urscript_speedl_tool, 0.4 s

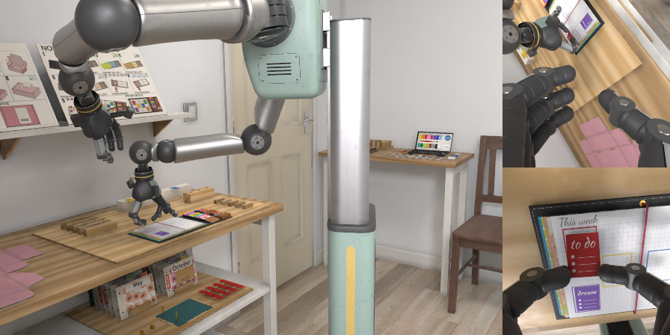R -343 455 1507, 2 100 9, 63 -8 78, 24, tips 0 -23 129, 23 93 136, 0 18 130, -23 92 138. L -368 180 1230, 7 79 61, 5 60 -80, 22, tips 0 21 145, 23 -19 146, 0 -19 146, -23 -19 147. Base. Camera 1300, -1 19 98, 100 3 0

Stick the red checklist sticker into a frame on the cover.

speedl(in_tool([-0.004, -0.004, 0.030, 0.00, 0.00, 0.00]), a=5) # right
rq_move(238) # right
set_thumb([0.000, 0.000, 0.000]) # right
set_index([0.000, 0.000, 0.000]) # right
set_middle([0.000, 0.000, 0.000]) # right
set_ring([0.000, 0.000, 0.000]) # right
speedl(in_tool([0.000, 0.000, 0.000, 0.00, 0.00, 0.00]), a=5) # left
rq_move(209) # left
set_thumb([0.000, 0.000, 0.000]) # left
set_index([0.000, 0.000, 0.000]) # left
set_middle([0.000, 0.000, 0.000]) # left
set_ring([0.000, 0.000, 0.000]) # left
set_base([0.000, 0.000, 0.000])
